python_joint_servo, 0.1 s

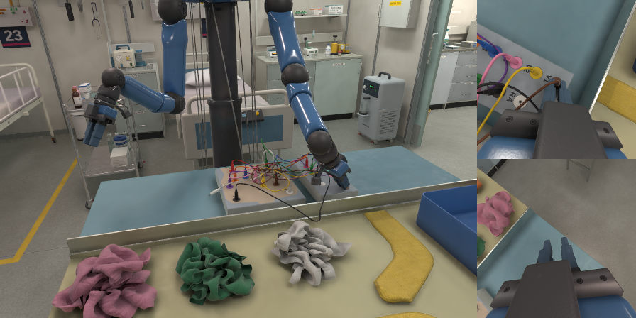R joints 42 3 122 0 -88 0, 433 -530 254, 45 -40 -80, -66 -75 0, 21. L joints -4 42 27 -32 -85 119, 595 297 66, -18 54 -82, 95 31 0, 10. Torso joints 836. Base. Camera 1483 -238 630, -89 17 -42, 20 98 -3
right.servo_j([0.729, 0.057, 2.128, -0.001, -1.541, -0.003])
right.gripper.move(0.021)
left.servo_j([-0.071, 0.739, 0.471, -0.557, -1.482, 2.084])
left.gripper.move(0.010)
torso.move(0.836)
base.move(0.000, 0.000, 0.000)

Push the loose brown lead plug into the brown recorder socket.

right.servo_j([0.728, 0.056, 2.128, -0.002, -1.540, -0.002])
left.servo_j([-0.073, 0.752, 0.442, -0.565, -1.472, 2.095])
left.gripper.move(0.021)
